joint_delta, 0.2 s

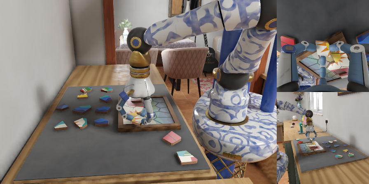R joints -23 45 -89 117 48 70 39, 343 -254 51, 0 -1 -100, -58 -82 1, 34, tips 0 -27 132, 23 13 133, -19 11 132. Torso joints 469. Base. Camera 941 0 407, -85 -37 -37, -39 92 0

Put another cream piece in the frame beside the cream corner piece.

R496549451520536538695485t500505498i492494496m505498497 T499
